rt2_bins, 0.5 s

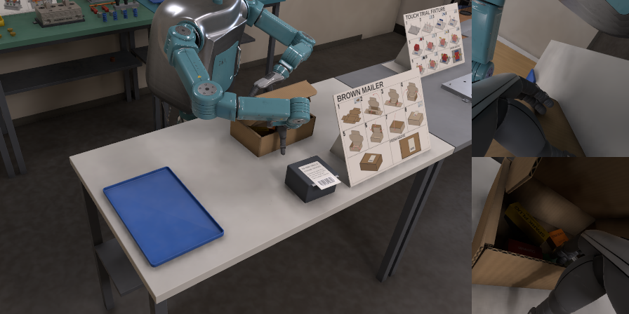R 505 -243 36, -2 3 -100, -52 85 3, 96, tips 15 -9 124, 21 103 125, 5 104 125. L 363 -114 65, 7 -32 -94, 54 81 -24, 73, tips 15 -3 124, 21 -91 125, 4 -91 125. Base. Camera 894 -1455 905, -33 73 -60, 89 46 6

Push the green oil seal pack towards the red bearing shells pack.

0 133 129 130 119 121 128 18 128 130 129 128 124 128 128 124 128 128 128 128 128 128 128 62 128 128 128 128 128 128 128 128 128 128 128 128
